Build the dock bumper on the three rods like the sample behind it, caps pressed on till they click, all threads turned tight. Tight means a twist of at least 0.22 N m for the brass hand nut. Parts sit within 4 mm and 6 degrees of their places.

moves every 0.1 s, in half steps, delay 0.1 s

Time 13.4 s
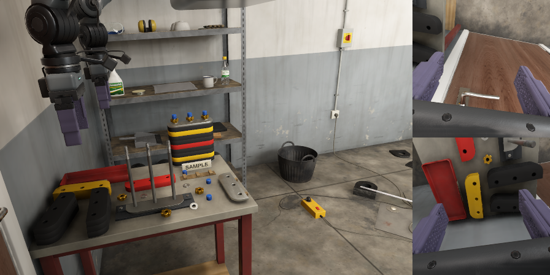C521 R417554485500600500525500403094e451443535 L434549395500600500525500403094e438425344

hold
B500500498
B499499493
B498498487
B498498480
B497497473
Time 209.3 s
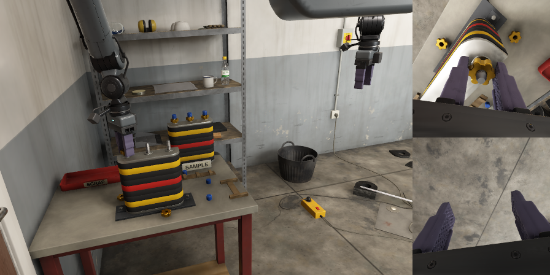C521 R649559523500600500570500571076e708456495 L435590462500600500450500587034e434455424

L498500499500614500500e500502497
L498500499500614500500
L500500500500614500500
L500500500500614500500
L500500500500614500500
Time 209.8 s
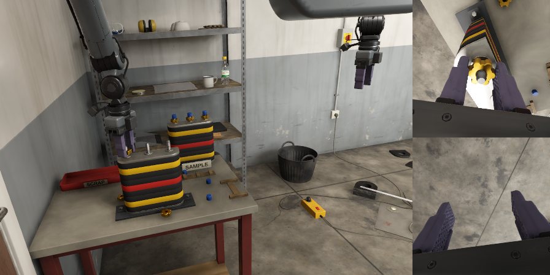C521 R648559523500600500570500571076e708456495 L435590462500600500554500584034e434455425

L500500500500614500500
L500500500500614500500
L500500500500614500500
L500500500500614500500
L500500500500614500500
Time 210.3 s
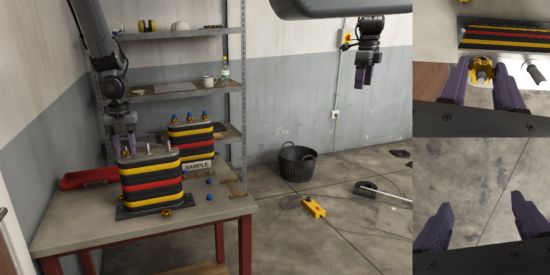C521 R648559523500600500570500571076e708456495 L435590462500600500600500491034e434454425

L500500500500614500500
L500500500500614500500
L500500500500606500510e500504497
L500500500500566500508
L500500500500522500500
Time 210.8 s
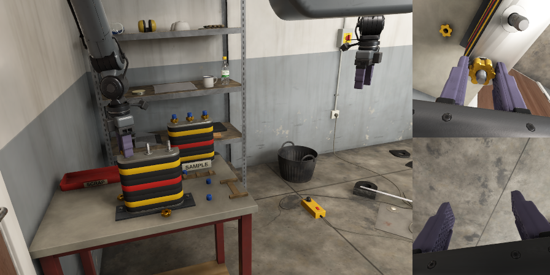C521 R648559523500600500570500571076e708456495 L435590462500600500545500411034e434455425

hold
hold
hold
hold
hold
L500500500500452500500
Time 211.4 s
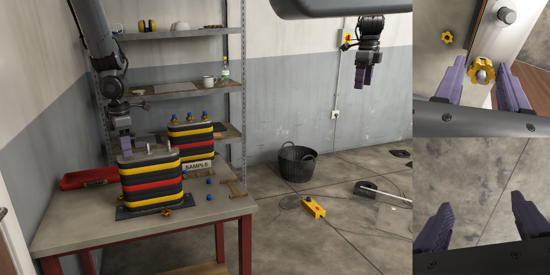C521 R648559523500600500570500571076e708456495 L435590462500600500541500409042e434455425

L500500500500404500500
L500500500500388500500
L500500500500386500500
L502500501500386500500
L502500501500386500500
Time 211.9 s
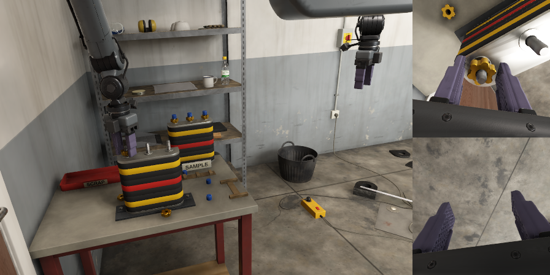C521 R648559523500600500570500571076e708456495 L435590462500600500597500477042e434455425

L500500500500386500500
L500500500500386500500
L500500500500386500500
L500500500500386500500
L500500500500388500500
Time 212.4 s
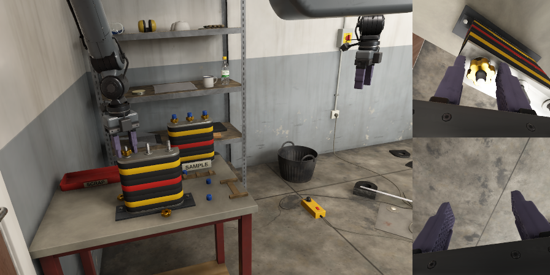C521 R648559523500600500570500571076e708456495 L435590462500600500565500576042e434455425

L500500500500386500500e500506490
L500500500500386500500
L500500500500386500500
L498500499498386499500
L499500502500386500500
